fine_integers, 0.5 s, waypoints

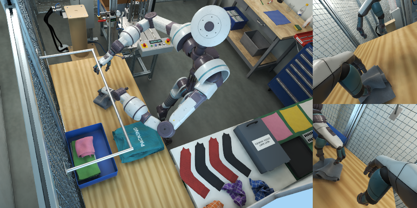R 612 -373 162, 23 7 -97, 93 28 24, 71, tips 21 13 154, 30 103 154, 5 104 155. L 639 -159 81, 8 -13 -99, -55 82 -15, 47, tips 22 -25 153, 30 -92 155, 6 -93 154. Base. Camera 949 876 1669, -36 -44 -82, -90 39 19
61245,-37282,16205,17840,23927,2859,7069,2118,1253,15358,3008,10345,15445,545,10378,15453,63940,-15898,8070,-9009,29615,-2286,4734,2153,-2505,15324,2963,-9232,15451,588,-9326,15424,0,0,0

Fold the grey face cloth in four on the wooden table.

61246,-37305,16255,17837,23927,2870,7081,2126,1184,15315,3004,10327,15523,548,10382,15448,64378,-16367,3743,-9081,29908,-1061,4627,2153,-2466,15293,2962,-9178,15450,585,-9162,15426,-2,7,0
